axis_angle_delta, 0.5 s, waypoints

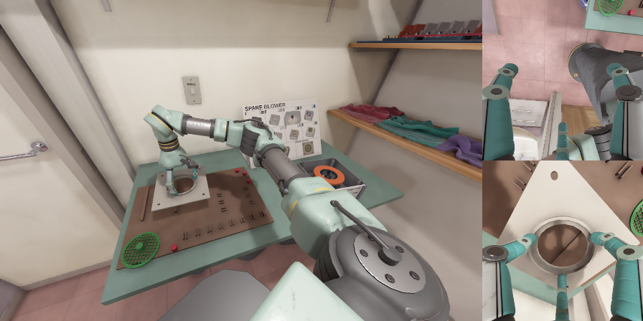R 576 -186 106, 1 0 -100, 26 97 0, 95, tips 0 -53 147, 49 27 146, -49 27 146. L 318 266 347, 0 0 -100, 22 -98 0, 142, tips 0 82 147, 71 -41 147, -71 -41 147. Base. Head -42 36. Camera 91 -58 527, 60 -54 -59, -67 -74 0

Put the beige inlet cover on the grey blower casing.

right position: -11.9 -16.9 2.5; rotation: 0.07 0.09 -0.99 1.9; gripper: 8.0; thumb: 0.0 2.7 -0.5; index: -3.9 -2.1 -1.0; middle: 4.0 -2.1 -1.0
left position: 0.0 -0.1 0.0
base: 0.0 0.0 0.0
